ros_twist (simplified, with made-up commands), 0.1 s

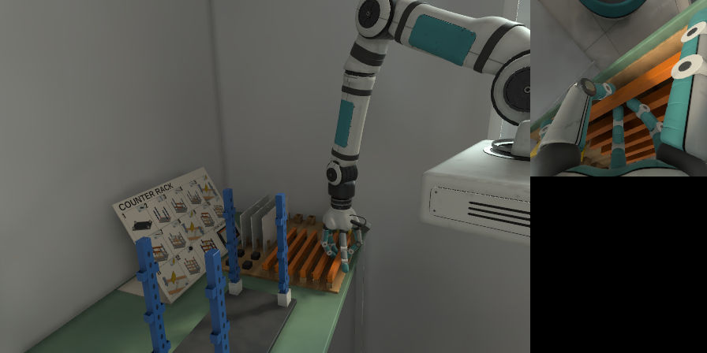R 494 -94 866, 1 0 -100, 93 36 1, 27, tips 0 -22 147, 113 -37 129, 13 17 146, -13 17 146, -113 -36 129. Base. Camera -13 699 1368, 69 -67 -26, -71 -71 -5

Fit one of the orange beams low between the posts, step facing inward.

twist: {linear: {x: -0.002, y: -0.001, z: -0.003}, angular: {x: 0.00, y: 0.00, z: 0.00}}
gripper: {position: 0.028}
thumb: {thumb_x: 0.000, thumb_y: 0.016, thumb_z: 0.006}
index: {index_x: 0.000, index_y: 0.000, index_z: 0.000}
middle: {middle_x: 0.000, middle_y: 0.000, middle_z: 0.000}
ring: {ring_x: 0.009, ring_y: 0.000, ring_z: 0.006}
little: {little_x: 0.000, little_y: 0.000, little_z: 0.000}
cmd_vel: {linear: {x: 0.000, y: 0.000}, angular: {z: 0.00}}
